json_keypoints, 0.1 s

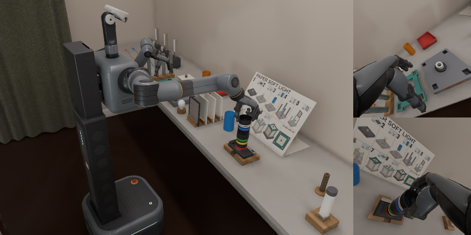R 439 -550 209, 1 1 -100, 94 -35 0, 50, tips 17 13 123, 26 79 125, 6 79 124, -14 43 56. L 458 208 169, 0 0 -100, -100 0 0, 96, tips 17 13 122, 29 -106 123, 6 -107 125, -18 -107 121. Base. Camera -453 -1362 902, 47 72 -51, 84 -54 0
{"right": {"points": [438.4, -551.5, 328.7, 406.3, -538.2, 208.7, 471.8, -562.8, 208.8], "thumb": [17.4, 12.7, 123.4], "index": [26.5, 79.0, 124.7], "middle": [5.6, 79.1, 124.2], "ring": [-13.6, 42.8, 56.4]}, "left": {"points": [457.5, 208.5, 289.2, 399.5, 208.3, 169.2, 515.5, 208.3, 169.1], "thumb": [16.9, 12.7, 122.0], "index": [29.1, -106.0, 123.5], "middle": [5.6, -106.9, 124.6], "ring": [-18.0, -107.0, 121.0]}, "base": [0.0, 0.0, 0.000]}

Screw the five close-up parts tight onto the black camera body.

{"right": {"points": [438.6, -554.2, 323.8, 418.3, -534.4, 204.0, 457.9, -572.7, 203.7], "thumb": [17.6, 32.8, 120.5], "index": [25.5, 68.2, 123.5], "middle": [5.6, 67.7, 122.5], "ring": [-13.5, 42.9, 56.4]}, "left": {"points": [458.1, 206.8, 289.3, 400.0, 206.8, 169.3, 516.0, 206.8, 169.2]}}
